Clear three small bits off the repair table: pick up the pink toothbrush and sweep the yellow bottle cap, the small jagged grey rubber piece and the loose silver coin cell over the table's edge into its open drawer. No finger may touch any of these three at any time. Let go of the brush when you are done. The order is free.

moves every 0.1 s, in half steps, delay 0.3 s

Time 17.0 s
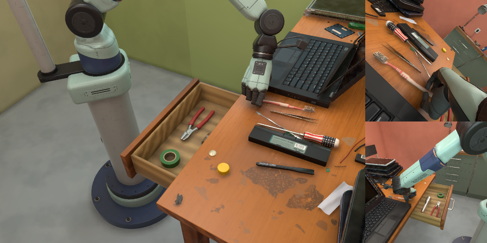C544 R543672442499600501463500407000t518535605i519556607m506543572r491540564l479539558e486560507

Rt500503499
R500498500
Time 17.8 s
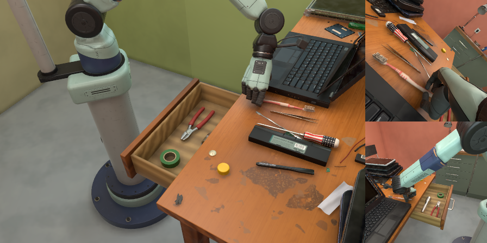C544 R543671442499600501463500407000t518535606i519556608m506543571r491540563l479539557e486559507

R500444500t500508497
R500456500i502492495
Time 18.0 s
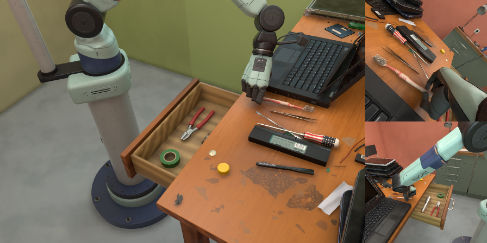C544 R543668442499600501463500407000t518535606i519556608m506543570r490541563l479539557e485558507

Rt501509496i502491495m500501499r500500499l501501499
hold
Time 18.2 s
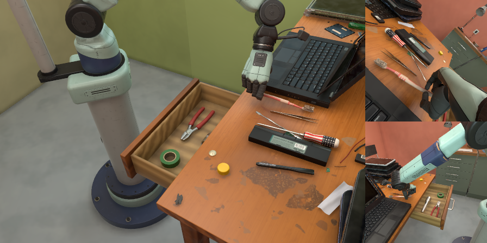C544 R543663442500600501463500407000t518535606i519555608m506543569r490541562l479539556e483555507

Rt501510495i502490494
hold
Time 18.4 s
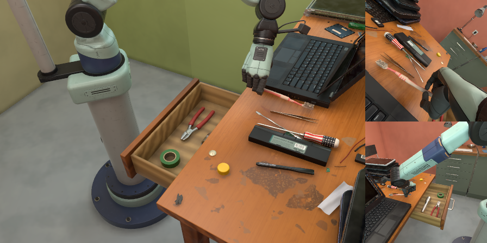C544 R543659442500600501463500407000t518535606i519556608m506543569r490541561l478540556e481553507

Rt501511494i500489493m500500499r499501499l500500499
R497496495500498500500
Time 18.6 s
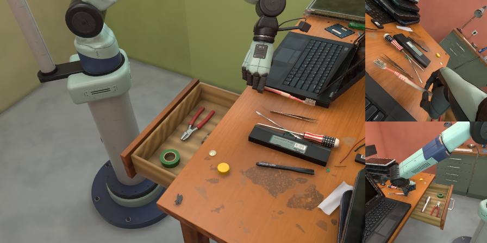C544 R543658442499600501463500407000t518536606i519556608m506544568r490541561l479540555e481553507

R479486480498496498500t502513493i496489493m500500498r500500498
R459476460498494498500
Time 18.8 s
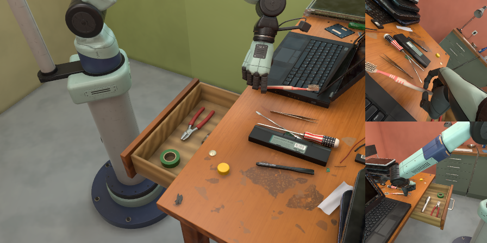C544 R543658442499600501463500407000t518535607i525555608m506544568r490541561l479540555e481553507

R436470440498488498500t503514492i500487491r500500499l500500499
R423472427498484498500
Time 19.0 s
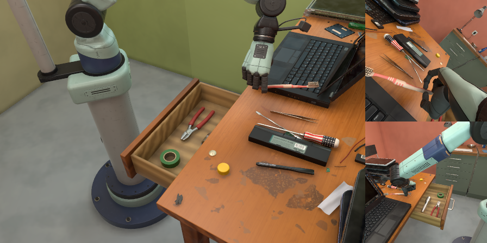C544 R542658442499600501463500407000t517535607i523555608m506544567r490542560l479540554e481553507

R411478419496476499500
R406488414493472497500t503515491i503486490m500500499r500501499l500501499
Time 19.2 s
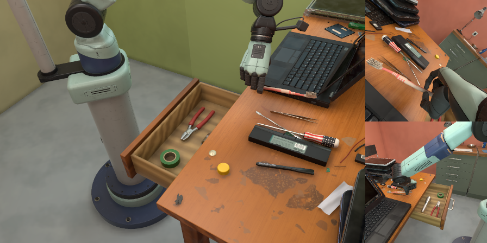C544 R540656439500600500464500407000t517536607i520555608m506544566r490541559l479540554e479551507

R403494412493468497500
R401498411493466497500t503517490i503485489m500500498r500501499
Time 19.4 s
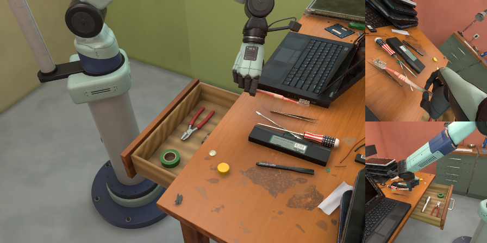C544 R534653433500600499469500405000t518536606i519555608m506544566r490542559l478540553e475546505

R401500411493466495500
R401500411493466495500t503518489i504484488r500500499
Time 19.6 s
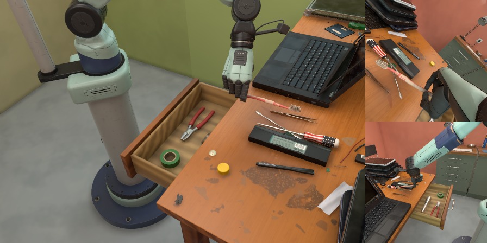C544 R526652426501600498476498403000t518536606i519555608m506544566r490542558l478541553e470543503

R403500410491466496500
R403502410491466498500i503483487m500501499l500500499
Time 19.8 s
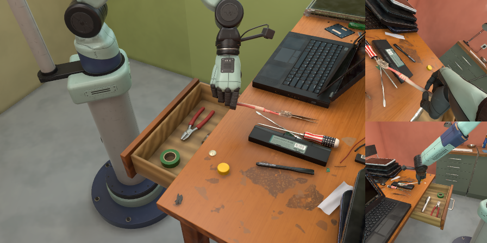C544 R517652418502600496486496401000t518536606i519555608m506544565r490542558l478541552e466540501

R403506412493468497500
R404512414493472497500
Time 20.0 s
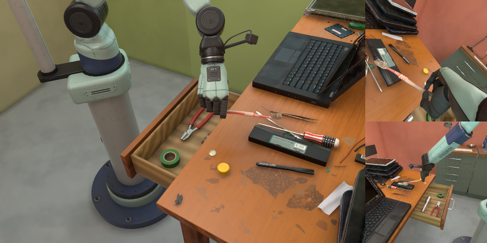C544 R509652410504600495496495400000t518536606i519555608m506544564r490543557l478541552e463537498

R408518415495474497500t503519488r500501499
R411522417495478497500e494514424
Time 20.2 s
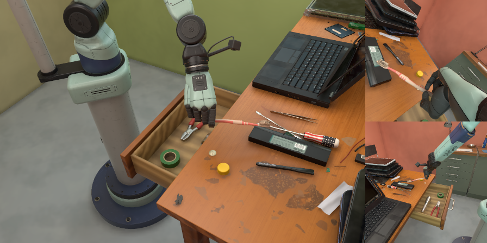C544 R501652402506600492507492401000t518536606i519555608m506544564r490542557l478541552e461536494

R411526417495478497500e495520419
R418526424495480497500e500526422
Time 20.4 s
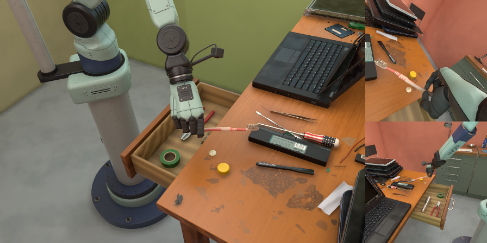C544 R493653395507599491516490402000t518536606i519555608m506545563r490542557l478541551e459536489

R434522439495484497500e496522433
R454514457498490498500e496518454
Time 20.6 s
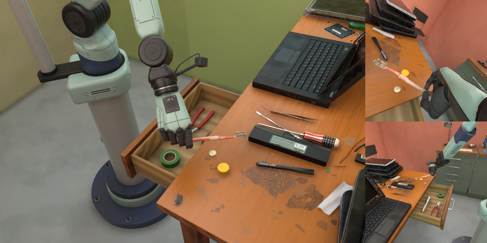C544 R485655387508599490523489403000t518536606i519555608m506545563r490543556l478541551e458537482

R475508477
hold
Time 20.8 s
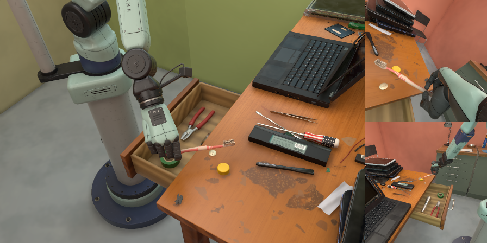C544 R477657381509599490529487405000t518536606i519555608m506545563r490543556l478541551e458539475

hold
hold
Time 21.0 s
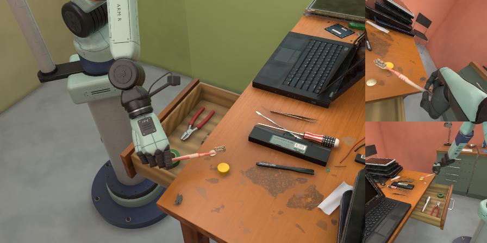C544 R473658376511599489532486406000t518536606i519555608m506545563r490543556l478541551e457540470

hold
R500514500500496498500t503518489i503482486
